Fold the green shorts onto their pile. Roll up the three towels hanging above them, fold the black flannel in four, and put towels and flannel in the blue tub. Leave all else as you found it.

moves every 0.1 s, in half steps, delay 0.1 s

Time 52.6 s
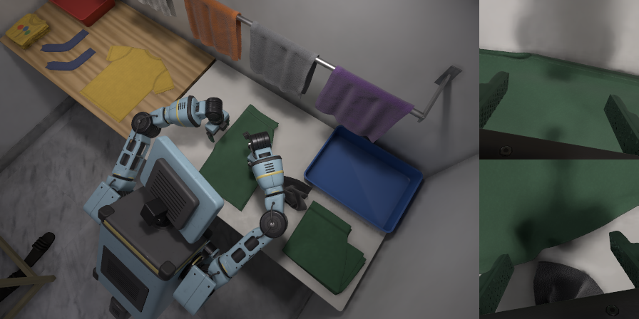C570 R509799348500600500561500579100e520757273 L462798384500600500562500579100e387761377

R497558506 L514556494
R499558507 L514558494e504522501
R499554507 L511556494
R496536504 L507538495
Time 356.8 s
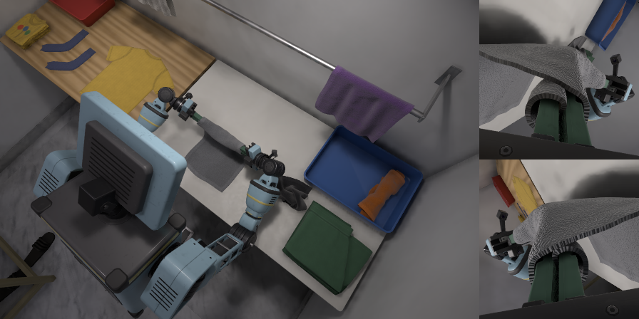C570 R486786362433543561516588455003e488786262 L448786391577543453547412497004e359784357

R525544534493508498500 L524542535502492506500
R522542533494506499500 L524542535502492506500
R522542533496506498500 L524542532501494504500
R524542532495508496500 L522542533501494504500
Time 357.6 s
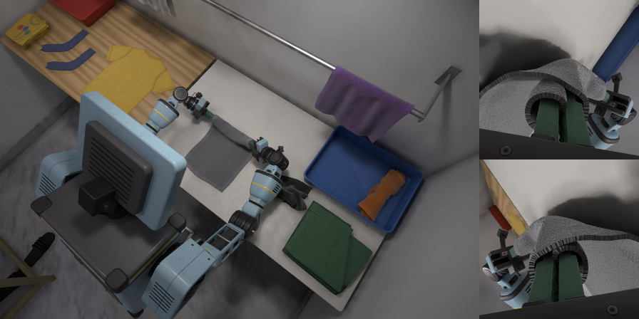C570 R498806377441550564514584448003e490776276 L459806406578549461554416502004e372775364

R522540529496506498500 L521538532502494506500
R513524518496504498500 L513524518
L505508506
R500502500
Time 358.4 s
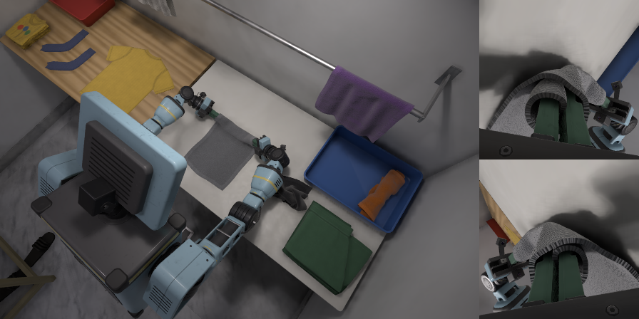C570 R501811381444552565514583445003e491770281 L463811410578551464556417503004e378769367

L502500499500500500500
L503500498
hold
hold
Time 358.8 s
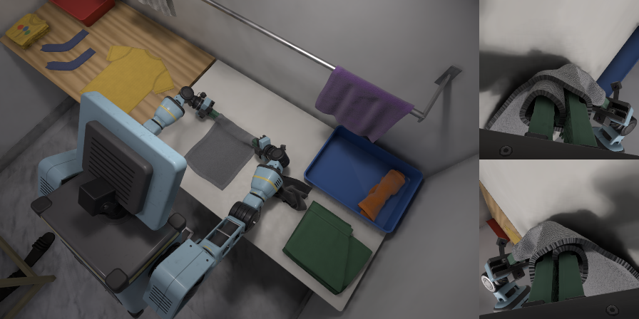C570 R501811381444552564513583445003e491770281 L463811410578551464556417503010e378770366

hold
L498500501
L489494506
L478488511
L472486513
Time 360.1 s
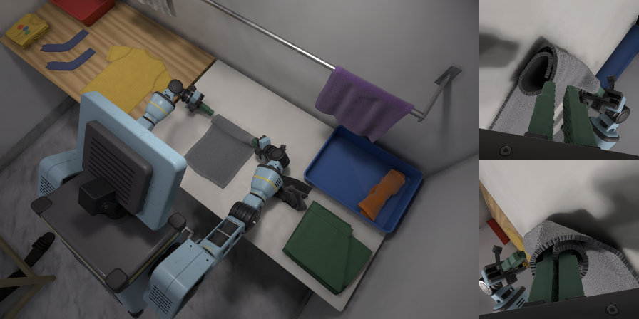C570 R501811381444552565513583445003e491770281 L450805416578551464556417503011e370771369

L476488511
L483492508
hold
hold
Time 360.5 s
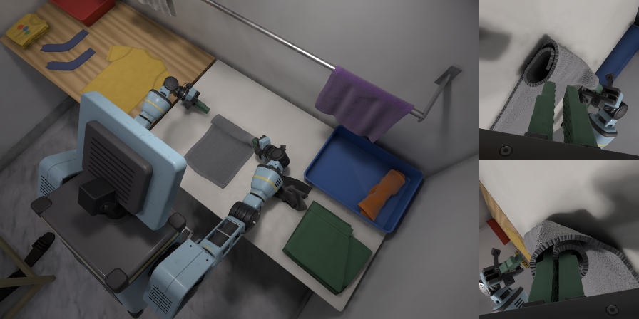C570 R501811381444552565513583445003e491770281 L446802418578551464556417503011e367771370

hold
hold
L503498500474482515508
L504496499448462531515
L504496499439456536500
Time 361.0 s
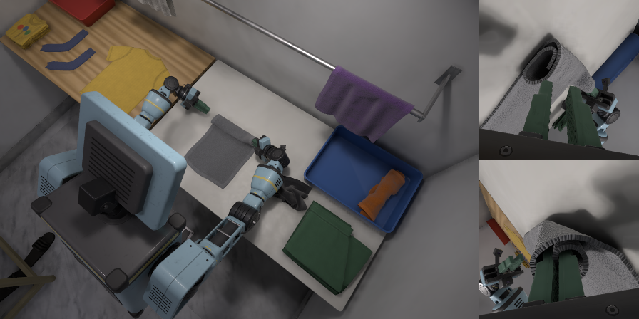C570 R501811381444552564513583445003e491770281 L446802418577553464563426525026e367771370

L503498498438456537507
L504496499436456538500
L503496498438456537508
L503496498438454537500
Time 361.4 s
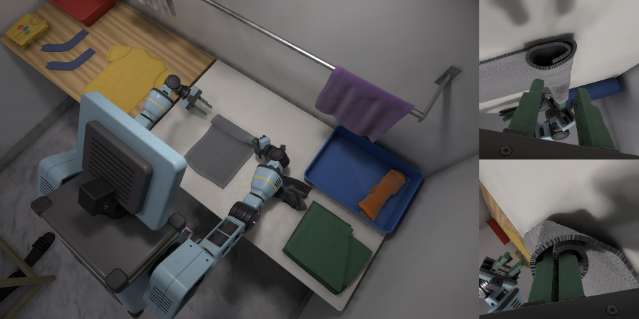C570 R501811381444552565513583445003e491770281 L447801417573557463562468572041e369769370

L503496498436454535504
L505498496438454534500
L506500495438452534506
L509500496438452531500
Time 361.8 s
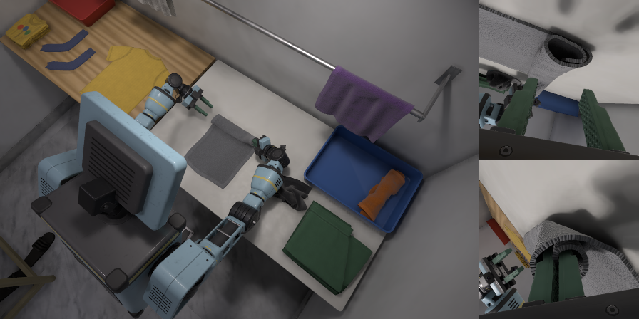C570 R501811381444552564513583445003e491770281 L448801417571559461539514591050e371768371

L509500496438452531504
L508500494438452531500
L510500493438450531505
L510502493438450531500
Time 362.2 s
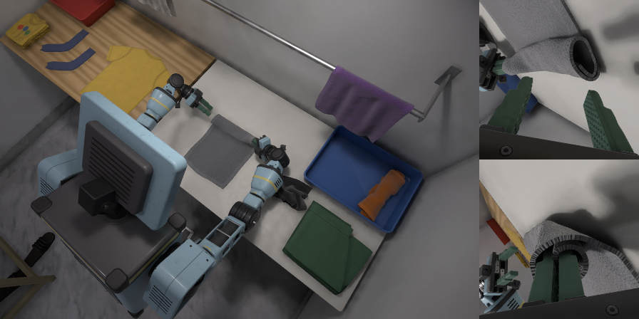C570 R501811381444552564513583445003e491770281 L450801416571557460498559581059e374767370

L508500494438452531505
L508498494438452531500
L511500494438452531505
L512502493440454530500
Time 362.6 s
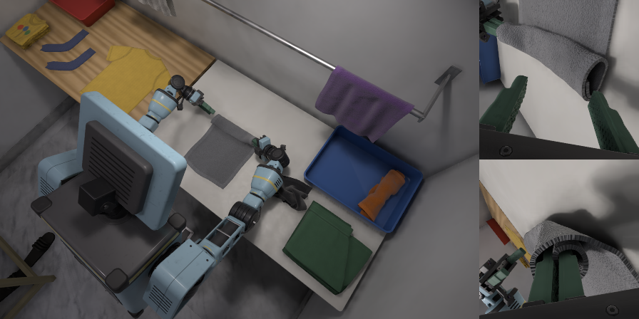C570 R501811381444552564513583445003e491770281 L452801414572556460458582539069e375769368

L513504490439458528505
L514504489439460528500
L514504489440460527504
L514502489440460527500
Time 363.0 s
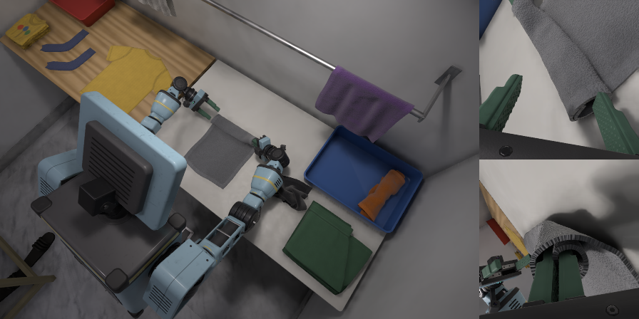C570 R501811381444552564513583445003e491770281 L455801412573553457436575485079e378768367

L514504489439460528505
L517504490439458528500
L516504491439458528504
L514504489439460528500
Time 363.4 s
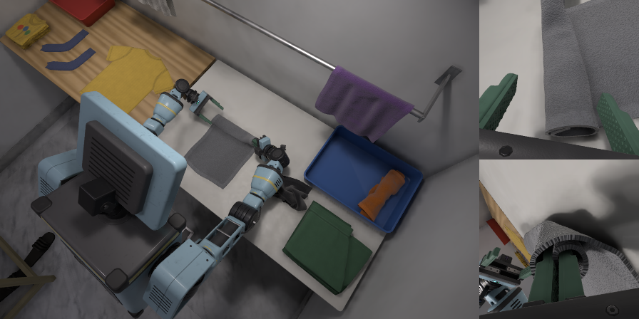C570 R501811381444552564513583445003e491770281 L458802410576549457437537432088e381769365

L514504492442462526500
L509516496459474516500
L503524498476486505500
L500528500484492499500
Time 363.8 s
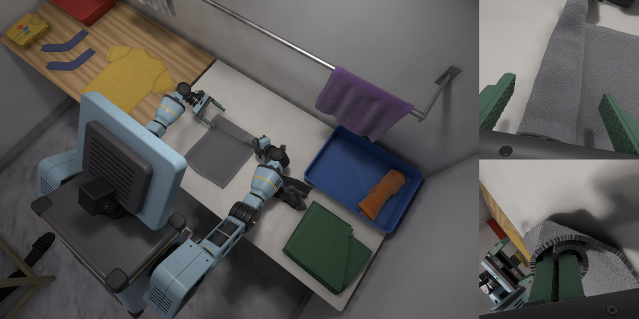C570 R501811381444552565513583445003e491770281 L460805408578546457448507415088e383770364

L500528500487494500500
L500526500493496500500
L500524500
L500522500
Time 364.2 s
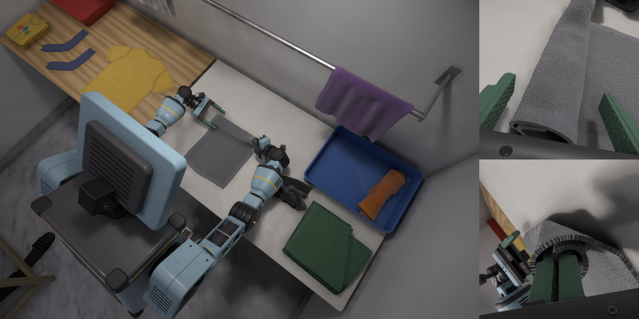C570 R501811381444552565513583445003e491770281 L460811408579542456452500412088e383768366

L500520500
L498522501
L498518501e506442535
L499510498e507450530
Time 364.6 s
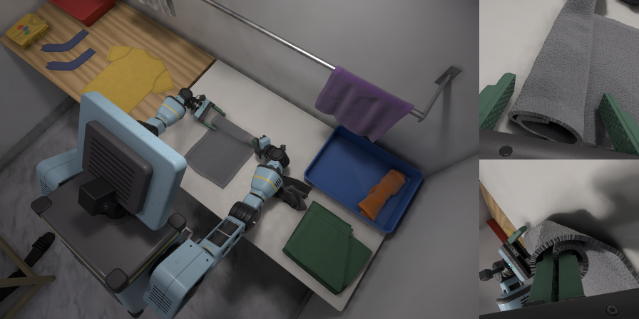C570 R501811381444552564513583445003e491770281 L460815409580542456452500412088e384763368

Le503480510
hold
hold
hold
hold
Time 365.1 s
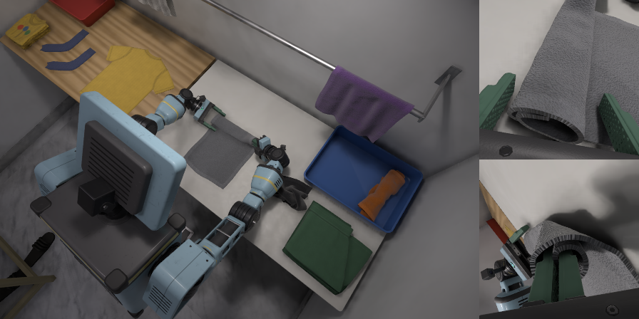C570 R501811381444552565513583445003e491770281 L460816408579542457452500412088e384757372

L500500500500500500495
L500502500e500518493
L499502498500500500495e498528487
Le498526487
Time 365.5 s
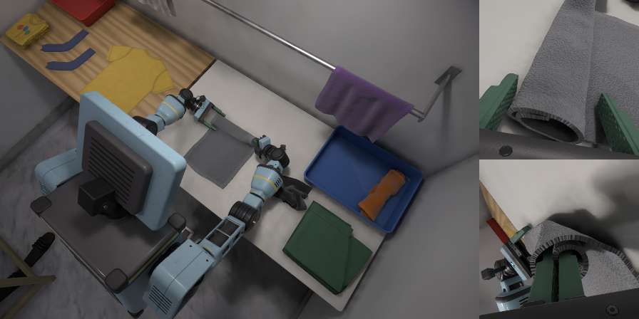C570 R501811381444552565513583445003e491770281 L460816408579542456452500412078e384758371

L499498498500500500495
hold
L499500498500500500495
L499500498
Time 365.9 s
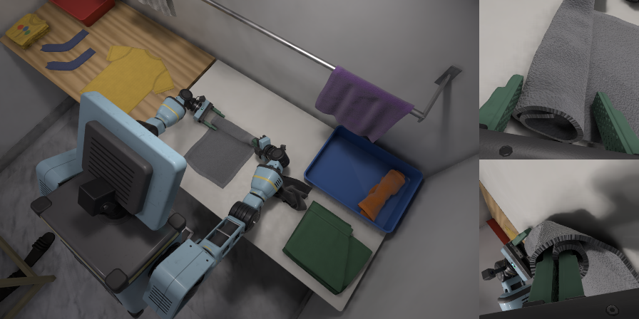C570 R501811381444552565513583445003e491770281 L460816408579542456452500412068e383763368

L498502497500500500495
hold
L499500498500500500495
hold
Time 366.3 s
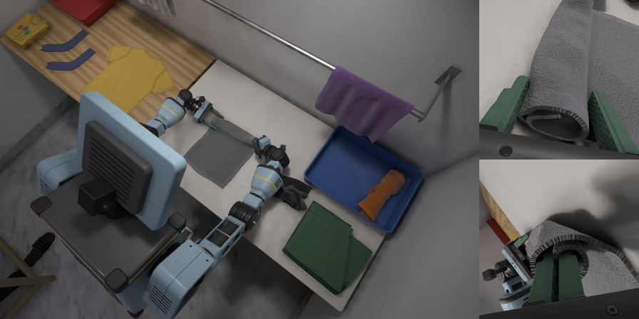C570 R501811381444552565513583445003e491770281 L459816407579542456452500412058e383765367

L500502500500500500495
hold
L501500502500500500495
hold
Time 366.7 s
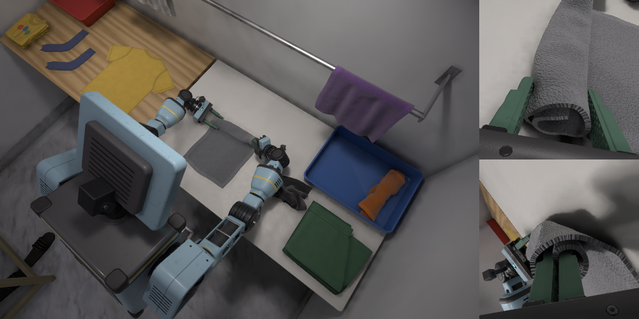C570 R501811381444552565513583445003e491770281 L460816407579542456452500412048e383765367

L498500501500500500495
hold
L500500500500500500495
hold
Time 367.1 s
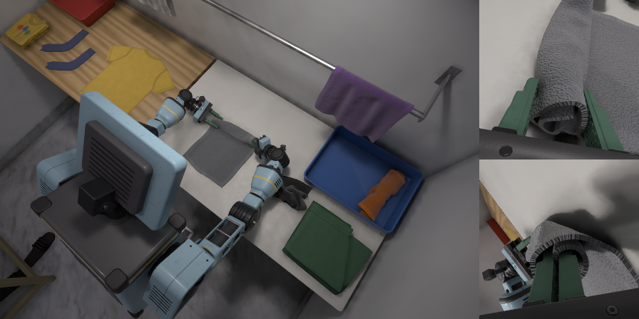C570 R501811381444552565513583445003e491770281 L459816408579542456452500412038e383765367

L500500500500500500495
hold
L500500500500500500495
hold
